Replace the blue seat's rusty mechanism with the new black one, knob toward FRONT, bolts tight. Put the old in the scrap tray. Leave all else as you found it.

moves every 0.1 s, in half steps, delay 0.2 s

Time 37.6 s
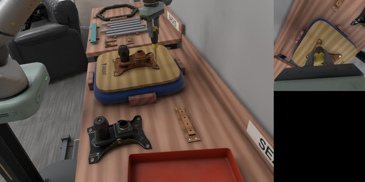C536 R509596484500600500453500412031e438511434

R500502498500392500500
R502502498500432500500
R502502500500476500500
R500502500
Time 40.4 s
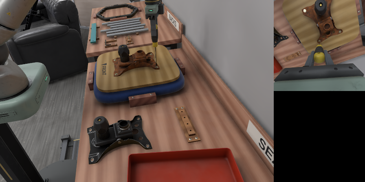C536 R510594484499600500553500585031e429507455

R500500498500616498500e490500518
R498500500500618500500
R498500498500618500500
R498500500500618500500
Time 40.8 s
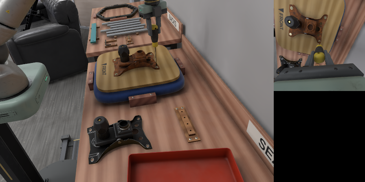C536 R509594484500600500597500523031e427508459

R498500500500618498500
R500500500500616498500
R498498502500618500500
R500500502500610500500
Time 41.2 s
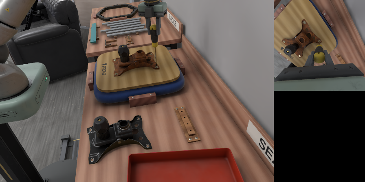C536 R509594484500600500579500439031e424509465

R500508502500568500500
R500514500500514500500
R500510498500454500500
R500504498500406500500
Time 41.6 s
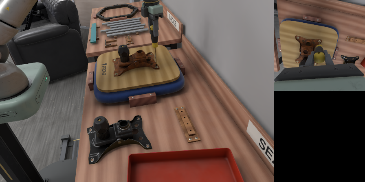C536 R509595484500600500539500408031e424511469

R502502498500386500500
R502502498500382500500
R502502498500382500500
R502502500500382500500
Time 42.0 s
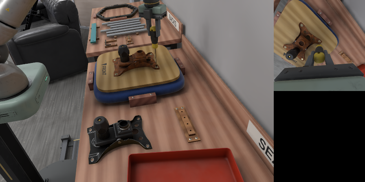C536 R509596484500600500597500474031e425509463

R502502500500384500500
R502502500500382500500
R502502502500382500500
R502502502500384500500
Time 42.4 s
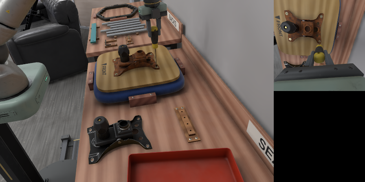C536 R509596484500600500586500550031e428508457

R502502502500382500500
R502502502500382500500
R502502502500384500500
R500502502500384500500
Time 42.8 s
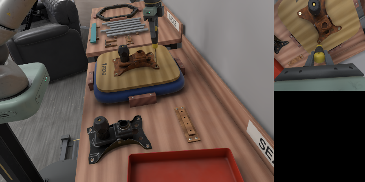C536 R510596484500600500515500599031e430508452

R500502502500382500500
R500502502500382500500
R500502502500382500500
R498502500500382500500
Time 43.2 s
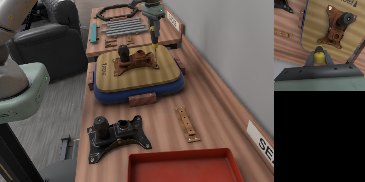C536 R509595484500600500424500565031e433508446

R498502500500382500500
R498502500500384502500
R500502500500384502500
R498502500500382500500
